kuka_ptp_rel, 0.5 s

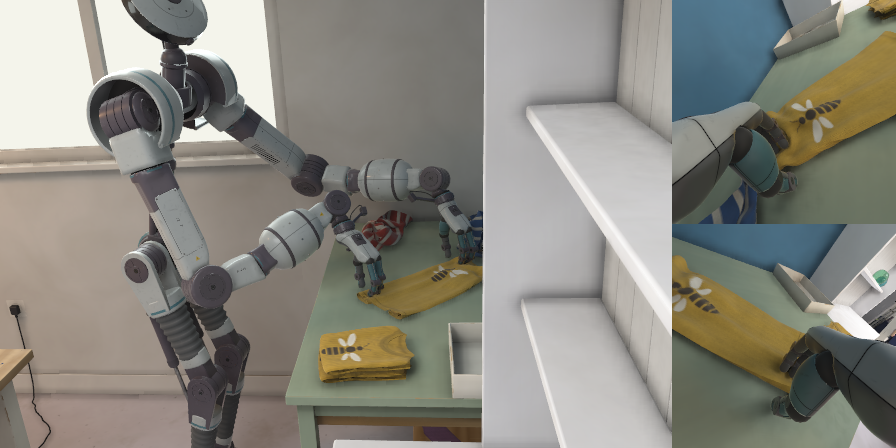R joints 28 6 -47 103 -23 -107 81, 561 20 807, 2 -1 -100, 73 -68 2, 46, tips 21 25 153, 30 91 154, 6 91 155. L joints 44 28 -24 72 54 -64 -33, 791 262 808, -1 0 -100, -76 65 1, 46, tips 21 -25 153, 30 -91 155, 6 -91 155. Torso joints 550. Base. Camera 997 -1744 1685, -26 90 -35, 96 26 -7

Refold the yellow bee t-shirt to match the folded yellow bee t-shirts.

R: PTP_REL {A1 -0.15, A2 0.00, A3 0.00, A4 -0.37, A5 -0.05, A6 0.44, A7 0.18}
R: GRIP(46.1)
L: PTP_REL {A1 -0.01, A2 -0.12, A3 -0.03, A4 -0.38, A5 0.02, A6 0.26, A7 -0.26}
L: GRIP(45.6)
